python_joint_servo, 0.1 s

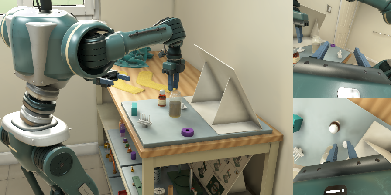R joints 96 12 -119 60 -70 70 125, 576 -98 120, 0 -1 -100, 99 13 -1, 29. L joints 53 52 -93 109 9 36 -136, 354 13 174, 1 -100 7, -100 -1 1, 80. Torso joints 425. Base. Camera -642 -1168 692, 65 67 -36, 72 -70 1
right.servo_j([1.684, 0.206, -2.079, 1.047, -1.221, 1.228, 2.189])
right.gripper.move(0.029)
left.servo_j([0.933, 0.907, -1.617, 1.901, 0.158, 0.623, -2.370])
left.gripper.move(0.080)
torso.move(0.425)
base.move(0.000, 0.000, 0.000)

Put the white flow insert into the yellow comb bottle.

right.servo_j([1.652, 0.229, -2.111, 0.988, -1.203, 1.198, 2.468])
right.gripper.move(0.028)
